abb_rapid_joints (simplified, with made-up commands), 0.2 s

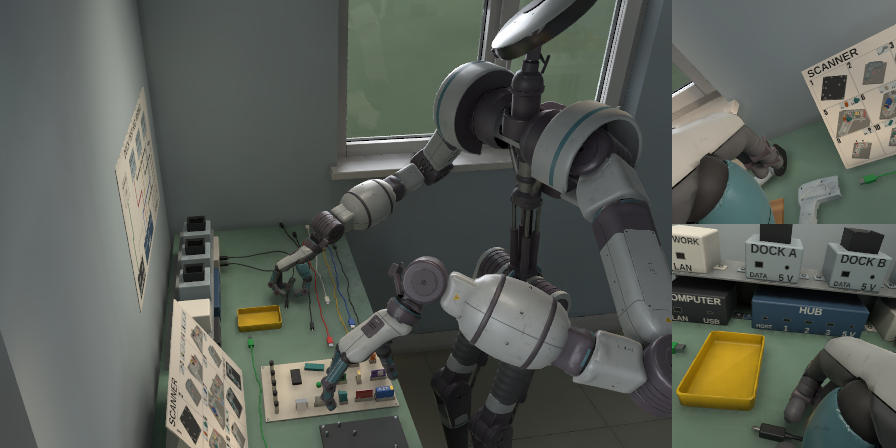R joints -21 43 3 108 27 -38 58, 448 -451 742, 19 36 -91, 85 -53 -3, 10, tips 24 36 133, 26 80 135, 9 54 93. L joints 42 57 -38 123 41 -81 48, 604 273 1052, 0 0 -100, -100 0 0, 119, tips 21 14 152, 30 -130 154, 6 -130 154. Torso joints 569. Base. Camera 1069 1058 1911, -40 -78 -49, -89 46 1
T_ROB_R: MoveAbsJ [-21.2,43.1,3.4,108.5,26.5,-38.3,58.3], v10, fine, tool0;
T_ROB_R: g_MoveTo 10.2;
T_ROB_R: Set_thumb [23.7,36.2,132.9];
T_ROB_R: Set_index [26.0,79.7,135.0];
T_ROB_R: Set_middle [8.8,54.0,92.8];
T_ROB_L: MoveAbsJ [41.7,57.0,-38.0,122.7,40.5,-80.8,48.2], v10, fine, tool0;
T_ROB_L: g_MoveTo 119.0;
T_ROB_L: Set_thumb [21.4,13.5,151.9];
T_ROB_L: Set_index [29.9,-129.6,153.6];
T_ROB_L: Set_middle [5.8,-130.1,154.5];
Set_torso [569.4];
Set_base [0.0,0.0,0.0];

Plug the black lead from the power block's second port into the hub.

T_ROB_R: MoveAbsJ [-20.1,43.9,2.3,107.3,27.7,-37.5,57.4], v30, fine, tool0;
T_ROB_R: g_MoveTo 10.0;
T_ROB_R: Set_thumb [23.1,36.9,133.0];
T_ROB_R: Set_index [25.9,78.8,134.9];
T_ROB_R: Set_middle [8.0,54.8,92.3];
T_ROB_L: Set_thumb [21.3,13.5,151.9];
Set_base [0.1,0.0,0.0];
